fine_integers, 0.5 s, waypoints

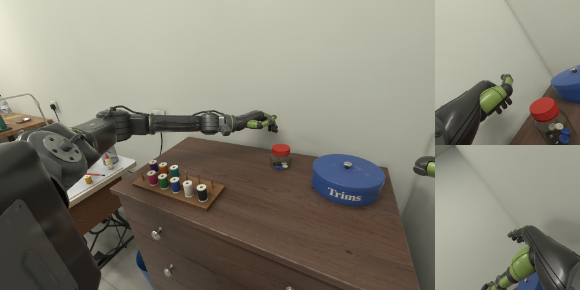R 494 -23 325, -1 100 4, 91 -1 42, 96, tips 15 -12 123, 21 106 124, 4 106 125, -13 107 122, -28 104 102. L 583 500 99, 69 -13 -71, -72 -5 -69, 0, tips 55 -91 68, 21 -66 125, 4 -64 125, -13 -59 121, -27 -73 112. Camera 248 -112 403, 20 88 -44, 96 -26 -9
49399,-2303,32477,-9313,-14873,-15399,9600,1493,-1201,12307,2112,10563,12425,394,10631,12533,-1255,10666,12163,-2813,10435,10223,58327,50042,9900,-18108,18224,-8704,0,5459,-9125,6793,2107,-6601,12542,400,-6448,12530,-1276,-5856,12108,-2659,-7273,11212

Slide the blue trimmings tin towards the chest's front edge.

49412,-2320,32471,-9294,-14873,-15408,9600,1492,-1200,12307,2112,10562,12425,393,10631,12533,-1256,10666,12164,-2814,10435,10224,70889,35744,10584,-19387,17627,-7625,0,5449,-9129,6793,2068,-6659,12562,399,-6432,12533,-1357,-5936,12033,-2457,-7276,11216
